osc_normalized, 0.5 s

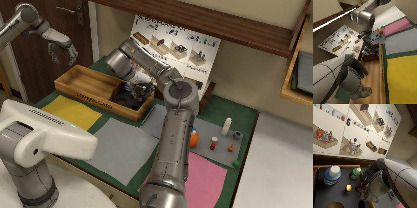R 694 72 85, 2 0 -100, 71 -71 2, 28, tips 15 28 135, 26 72 135, 6 73 135, -11 43 71. L 621 411 189, -1 0 -100, -50 86 0, 35, tips 14 -25 134, 25 -76 135, 7 -76 135, -11 -43 71. Base. Camera -114 -281 800, 72 24 -65, 39 -92 9

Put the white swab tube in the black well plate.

[-0.003, -0.067, 0.325, 0.000, 0.000, 0.000, 0.46, 0.000, 0.000, 0.000, 0.000, 0.000, 0.000, 0.000, 0.000, 0.000, 0.000, 0.000, 0.000, -0.001, 0.002, 0.000, 0.000, 0.000, 0.000, 0.32, 0.000, 0.000, 0.000, 0.000, 0.000, 0.000, 0.000, 0.000, 0.000, 0.000, 0.000, 0.000, 0.000, 0.000, 0.000]
